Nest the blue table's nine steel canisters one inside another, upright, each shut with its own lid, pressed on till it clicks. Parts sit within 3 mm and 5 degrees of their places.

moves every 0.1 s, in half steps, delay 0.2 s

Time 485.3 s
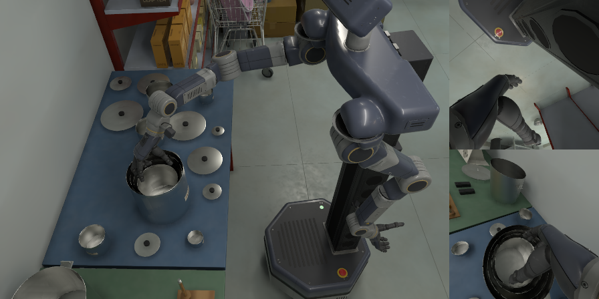C550 R421753438517597486413508452096t515490624i523604625m506604626r489542583l479539588e485711518 L641852422598519511519402502096t515521618i521385619m504385620r487384617l472387596e623744416

Rm500501500r500500497l499502490
R502496502t500504501i500493501m500496500r500500495l500501495
R505482505t500512501i500484501m500488500
R507466511500500502500t500511501m500488500r500500497
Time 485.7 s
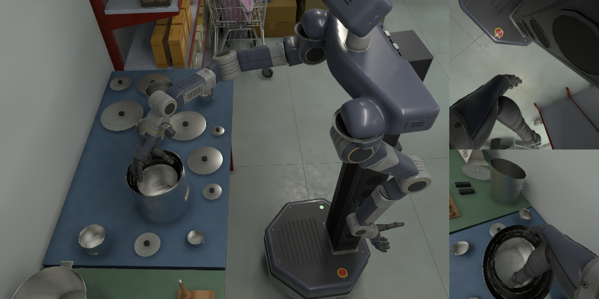C550 R421753438517597486413508452096t515488623i523604625m506605625r490540569l478539561e485711518 L641852421598519511519402502096t515521618i521385619m504385620r487384617l472387596e623744416

R518462528t500513500i500488500m500488500
R528468549500498504500t500512500i500488500m500488500
R537486570501496506500t500513500i500488500m500488500
R542508583503496506500t500513500i500495500m500488500e527524589
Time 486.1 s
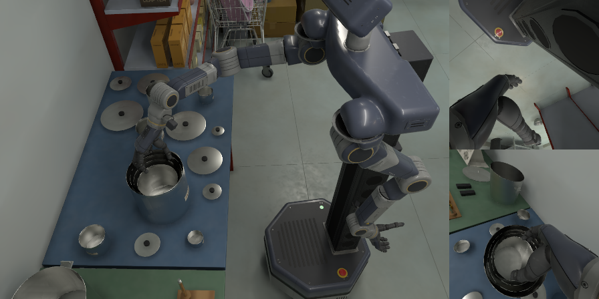C550 R426745446514598486413506451064t515506624i523583625m506587625r490540566l479539559e486710526 L641852421598519511519402502096t515521618i521385619m504385620r487384617l472387596e623744416

R547518587503494508500t500505500i500496500m500495500e537528592
R549522587503494508500t500503500m500495500e545532587
R547524585503494506500t500499500i501500500m500499500e554538582
R546528583501494506500t500508499i500496499m500495499r500500499l500500499e562540575
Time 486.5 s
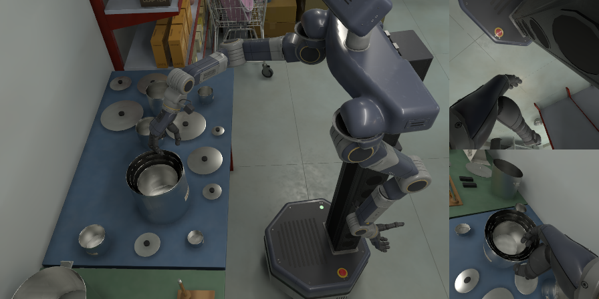C550 R435749463509599488414502449049t515514624i523578625m506579625r490540566l479539559e494717546 L641852422598519511519402502096t515521618i521385619m504385620r487384617l472387596e623744416

R544536581503496506500t500502500i500499500m500499500r499500500l500500501e567538568
R542544579503496506500t500509499i500495500m500495499r500500499l500500499e572538560
R542550576503496506500t500498500i500501500m500501500r500500501l500500501e577540553
R541552574503496506500i500501500e584540546
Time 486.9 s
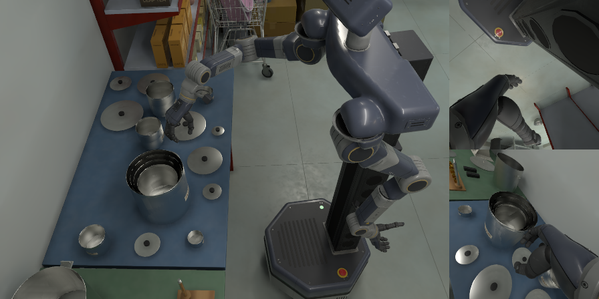C550 R444757481505599490416498446042t515519624i524576625m506576625r490540566l479539559e510726561 L641852422598519511519402502096t515521618i521385619m504385620r487384617l472387596e623744416

R541552574502494504500e587536538
R541554574503494506500e591532533
R541554572501496506500
R541552572501496506500
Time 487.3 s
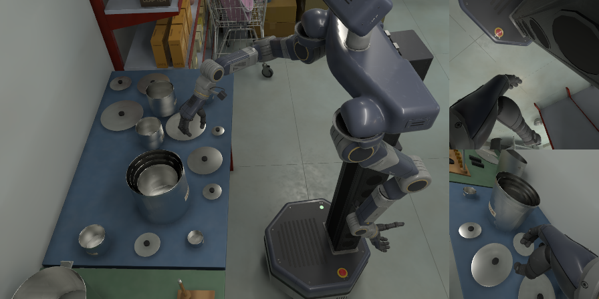C550 R454771500499600492419495442045t515517624i524577625m506577625r490540567l478539560e530734570 L641852422598519511519402502096t515521618i521385619m504385620r487384617l472387596e623744416

R539552574503496506500
R539554574503496506500
R541554572503496506500e583504506
R539552570502496504500
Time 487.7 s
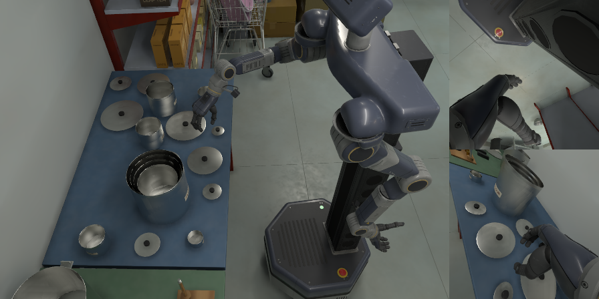C550 R463783516494600492421491440045t515517624i524577625m506577625r490540567l478539560e552740572 L641852422598519511519402502096t515521618i521385619m504385620r487384617l472387596e623744416

R531542559502496504500
R521530540
R511516521
hold
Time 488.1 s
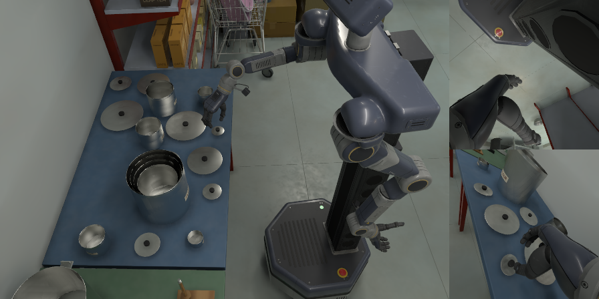C550 R469791527492599493422489438045t515517624i524577625m506577625r490540567l478539560e565740572 L641852422598519511519402502096t515521618i521385619m504385620r487384617l472387596e623744416

hold
hold
hold
R500498498500500502500
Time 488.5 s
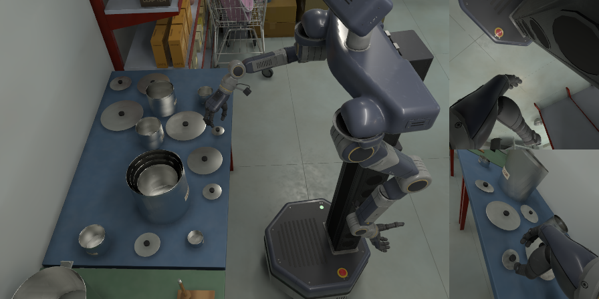C550 R469791528492599493422490438045t515517624i524577625m506577625r490540567l478539560e566740572 L641852422598519511519402502096t515521618i521385619m504385620r487384617l472387596e623744416

hold
R500498498500500500500
hold
R500500498
hold
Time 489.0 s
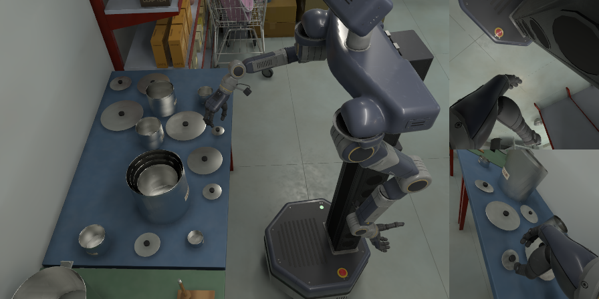C550 R469791528492599493422489438045t515517624i524577625m506577625r490540567l478539560e566740572 L641852422598519511519402502096t515521618i521385619m504385620r487384617l472387596e623744416

R502504498t500504500i500496500m500497500
R502522498t500505500m500496500
R500540500i500495500m500496500
R500542500t500504500i500496500m500496500
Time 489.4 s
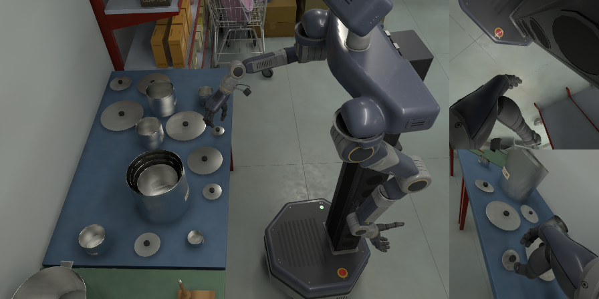C550 R469795528492599493422489438038t515520624i524573625m506574625r490540567l478539560e566741571 L641852422598519511519402502096t515521618i521385619m504385620r487384617l472387596e623744416

R502536498i500496500m500496500
R500526498t500503500i500496500m500496500
R502516498t500503500i500496500m500496500
Rt500503500i500496500m500496500
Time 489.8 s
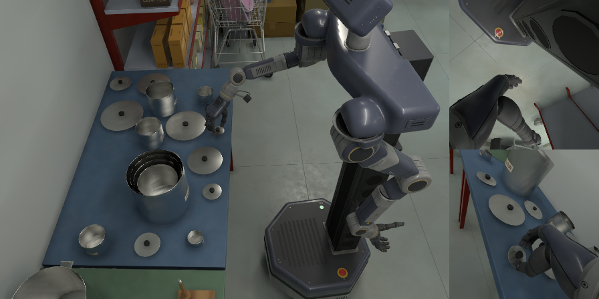C550 R469802528492599493422489438031t515523624i524569625m506570625r490540567l478539560e566744569 L641852422598519511519402502096t515521618i521385619m504385620r487384617l472387596e623744416

Rt500503500i500496500m500496500
Rt500503500i500496500m500496500
Rt500504500i500496500m500496500
Ri500496500m500496500
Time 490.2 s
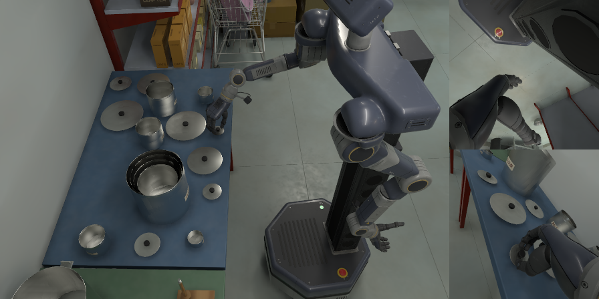C550 R470802528492599493422490438023t515526624i524563625m506564625r490540567l478539560e566744569 L641852422598519511519402502096t515521618i521385619m504385620r487384617l472387596e623744416

Rt500504500i500495500m500496500
Rt500504500i500495500m500496500
Ri500495500m500501500
R500502500t500504500i500495500
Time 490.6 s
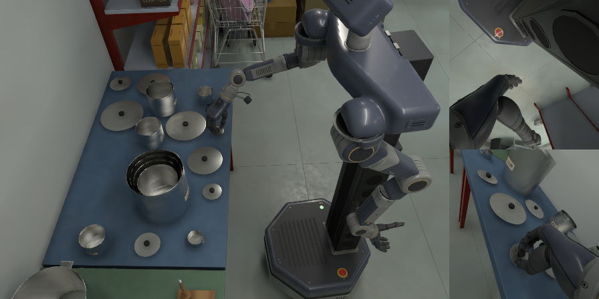C550 R470802528492599493422490438015t515529624i524559626m506561625r490540567l478539560e566744569 L641852422598519511519402502096t515521618i521385619m504385620r487384617l472387596e623744416

Rt500504500i500500499
R500494498t500505500i500500499
R500482496t500506500
R496468486t500502499i499496499m500499499r500500499
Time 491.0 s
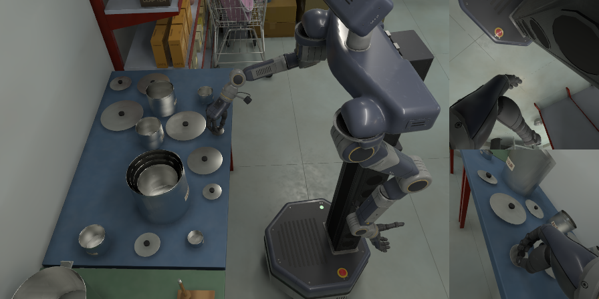C550 R469801527492599493422490438013t515533625i524558625m506563625r490540567l478539560e566744569 L641852422598519511519402502096t515521618i521385619m504385620r487384617l472387596e623744416

R497460472t501505498i499494499m500497499r500500497l501500498
R496454454t501505498i499493499l501500497e479492509
R493448440t501507498i499495499r500500497e470496506
R491450427t501508498m500498499r500500497l501500497
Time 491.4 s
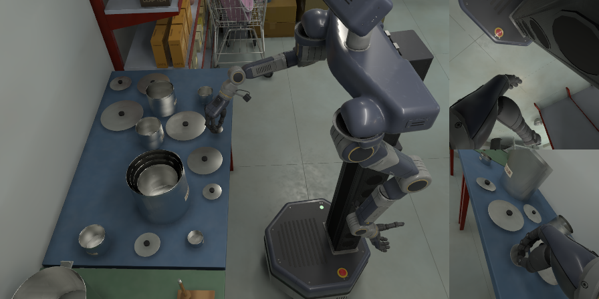C550 R469794522492599493422489438011t515533624i524557626m506561625r490540564l479539558e563742570 L641852422598519511519402502096t515521618i521385619m504385620r487384617l472387596e623744416

R489456413i499495498m500497499r500500497
R488460405t502509498r500500497l500500498
R488462403r500500497l500500498
R490462402m500497499l500500498
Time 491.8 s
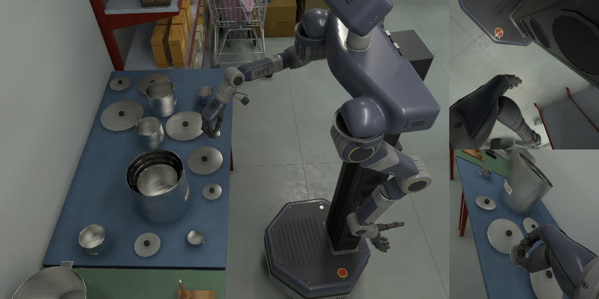C550 R465782501492599493422490438010t515533624i524556625m506561625r490540561l479539555e552745567 L641852422598519511519402502096t515521618i521385619m504385620r487384617l472387596e623744416

R490462404r500501497l500501498
R488462405
R488464405e414496458
R490464404t502508498r500501499l500501499e414488456
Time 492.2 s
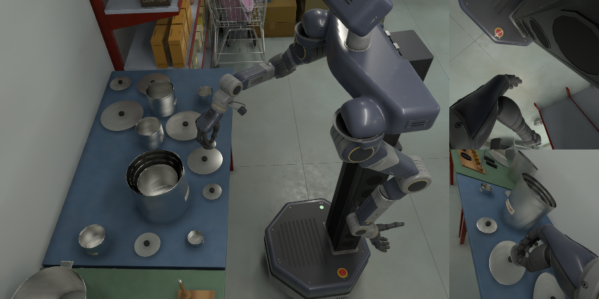C550 R463775482492599494422490438010t515534624i524556626m506561625r490541558l479540553e535749559 L641852422598519511519402502096t515521618i521385619m504385620r487384617l472387596e623744416

R490462404e415484448
R490462404e416478442
R490462404r499501499l500501499e420472437
R490466404
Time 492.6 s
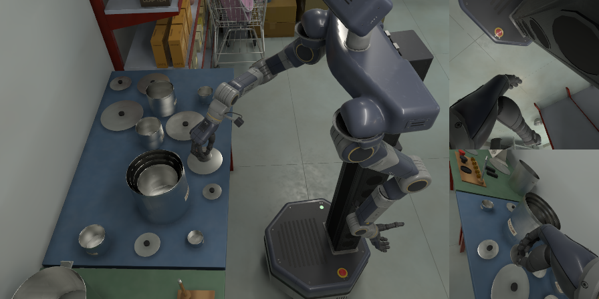C550 R460767461492600494422490438010t515533624i524556625m506561625r490541557l478541552e515745547 L641852422598519511519402502096t515521618i521385619m504385620r487384617l472387596e623744416

R490472404
R490480402
R490488402t501510497i498494498m500496499r500501500e454470421
R490504404t502511497e466474424
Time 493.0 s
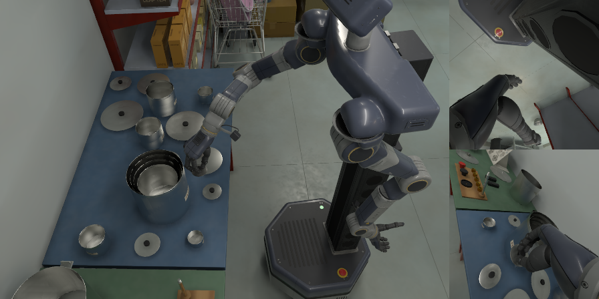C550 R457761439492600494422490438010t515533624i524556625m506561625r490542556l478542551e501738531 L641852422598519511519402502096t515521618i521385619m504385620r487384617l472387596e623744416

R491520410i498493498e481482426
R492538416m500496498e493492430
R491552423e500498436
R491564431e507502439
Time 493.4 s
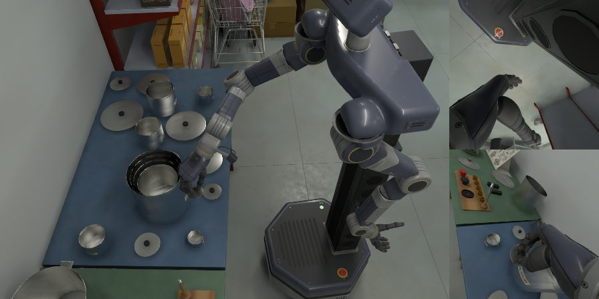C550 R454765419492600494422490438010t515534624i524556626m506561625r490543556l478542551e495733513 L641852421598519511519402502096t515521618i521385619m504385620r487384617l472387596e623744416

R494574438e513506442
R495574446e516506448
R495566456
R496552468
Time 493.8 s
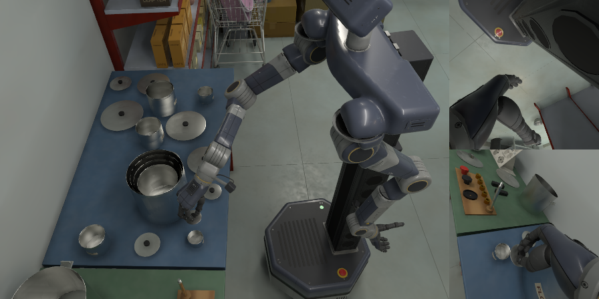C550 R452780404492600494422490438010t515534624i524556626m506561625r490543556l478542551e497733499 L641852421598519511519402502096t515521618i521385619m504385620r487384617l472387596e623744416

R497538478
R499524488
R500510498
hold
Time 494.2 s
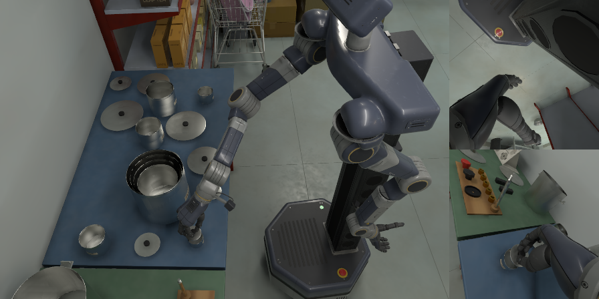C550 R451790397492599494422490438010t515534624i524556626m506561625r490543556l478542551e499734492 L641852421598519511519402502096t515521618i521385619m504385620r487384617l472387596e623744416

hold
hold
hold
hold
R504498503
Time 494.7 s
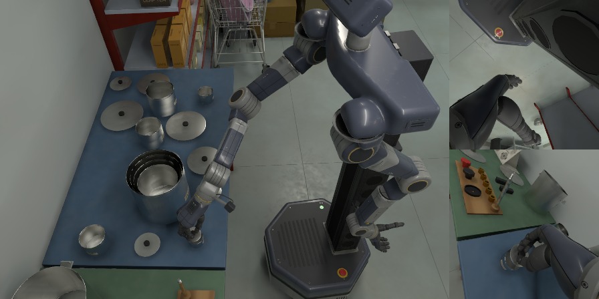C550 R451790398492599494422490438010t515534624i524556626m506561625r490543556l478542551e500734492 L641852421598519511519402502096t515521618i521385619m504385620r487384617l472387596e623744416

hold
hold
hold
R504508501
R506516501
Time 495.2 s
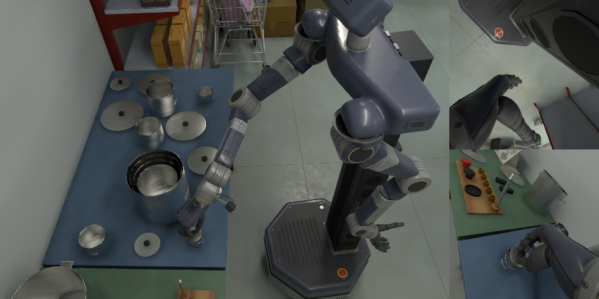C550 R451790398492599494422490438010t515534624i524556626m506561625r490543556l478542551e500734493 L641852421598519511519402502096t515521618i521385619m504385620r487384617l472387596e623744416

R506518501
R502516502
R502514502
R502512502
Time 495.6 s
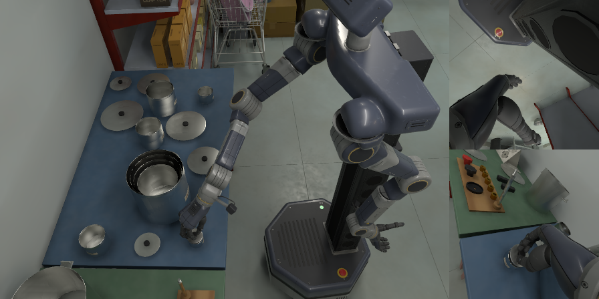C550 R452794398492599494422490438010t515534624i524556626m506561625r490543556l478542551e501735492 L641852421598519511519402502096t515521618i521385619m504385620r487384617l472387596e623744416

R502510502t501509497i499495498
R502508502t501508498m499497499
R502512502t501509497
R502516502t502510497i499494498m500496499
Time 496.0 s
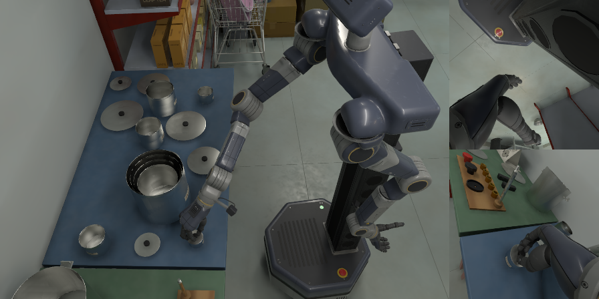C550 R452796398492599493422489438010t515534624i524556626m506561625r490543556l478542551e501736492 L641852422598519511519402502096t515521618i521385619m504385620r487384617l472387596e623744416

Rt502511497
Rm500495498
R500508502
R500502502
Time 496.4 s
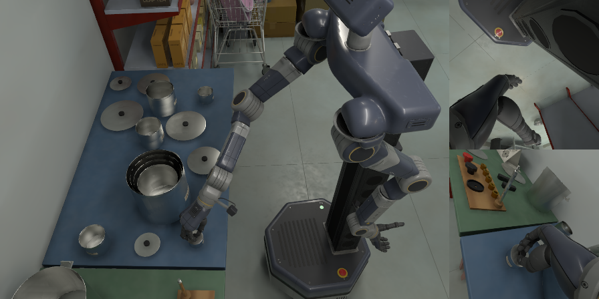C550 R452796398492599493422489438009t515534624i524555625m506561625r490543556l478542551e501736491 L641852422598519511519402502096t515521618i521385619m504385620r487384617l472387596e623744416

R500496502
R500488502
R502480502t502509497i498495498m500496498
R502474504t502507498i499496499m500497499
